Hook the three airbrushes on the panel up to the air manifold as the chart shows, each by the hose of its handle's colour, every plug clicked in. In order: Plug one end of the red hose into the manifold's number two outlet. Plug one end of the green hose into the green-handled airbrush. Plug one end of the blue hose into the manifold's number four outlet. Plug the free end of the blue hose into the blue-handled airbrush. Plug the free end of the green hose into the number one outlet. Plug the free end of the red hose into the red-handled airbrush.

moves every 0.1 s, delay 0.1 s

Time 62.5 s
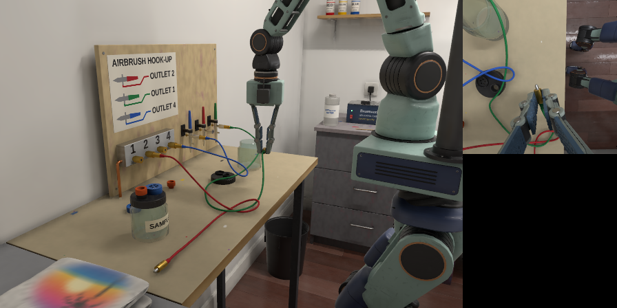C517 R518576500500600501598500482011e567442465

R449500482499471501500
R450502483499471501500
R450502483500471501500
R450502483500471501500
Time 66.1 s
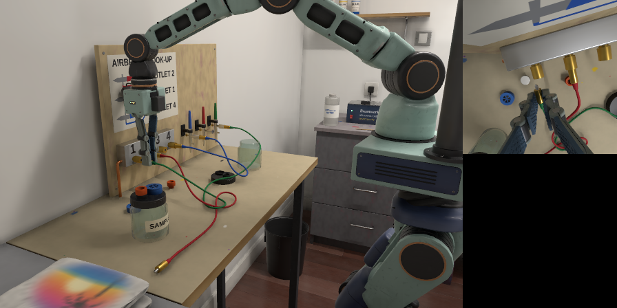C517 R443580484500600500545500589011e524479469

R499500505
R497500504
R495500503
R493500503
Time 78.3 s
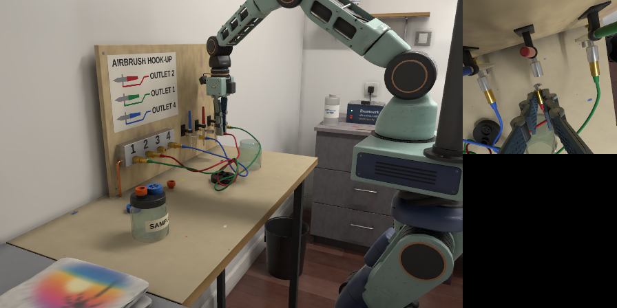C517 R488580568500600500545500589011e540473507

hold
hold
hold
R500500504
R499501507
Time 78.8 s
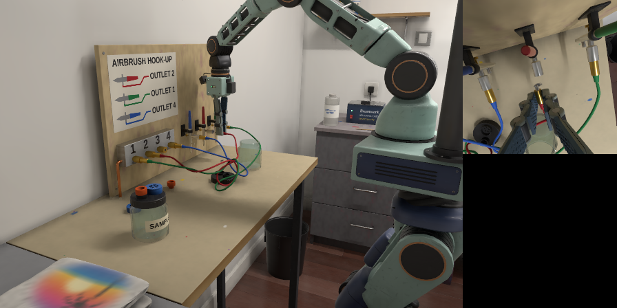C517 R488580568500600500545500589011e540472507

R498501508
R496500506
R496500504
R495500504
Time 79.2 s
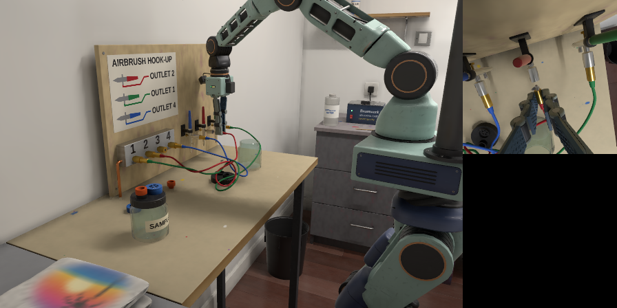C517 R487580570500600500545500589011e539475509

R494500504
R492499504
R491500505
R490500506
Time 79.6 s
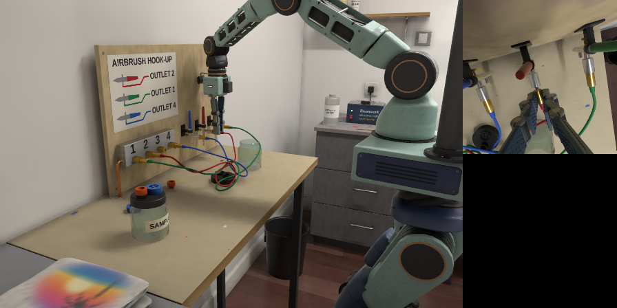C517 R485580572501600499545500589011e538477510

R489500506
R489500506
R491499505
R493500504
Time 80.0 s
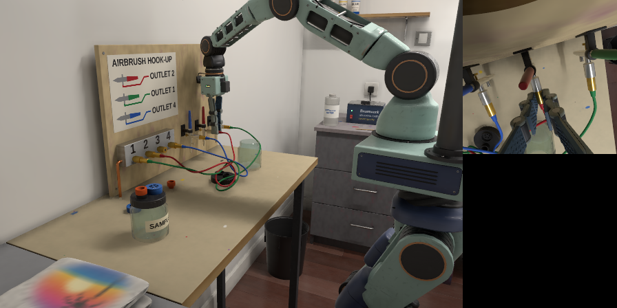C517 R484580572502600498545501589011e537480512

R498500502
R502500499
R503500499
R503500499
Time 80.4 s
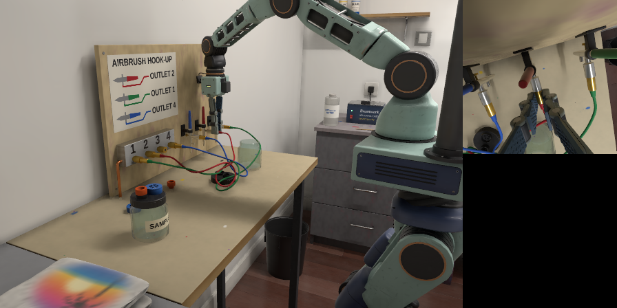C517 R484580572500600500545500589011e538478511

hold
hold
R501500500
R500500500500500500517
hold
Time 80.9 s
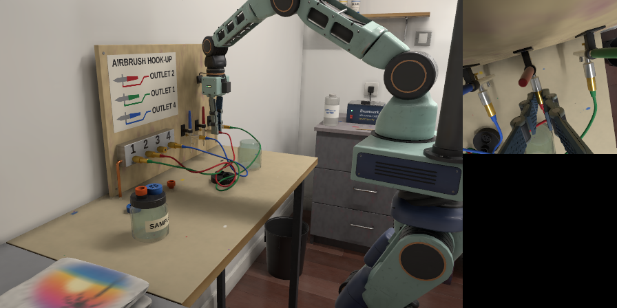C517 R484580572500600500545500589011e538478511

hold
hold
R500498499
R503490498
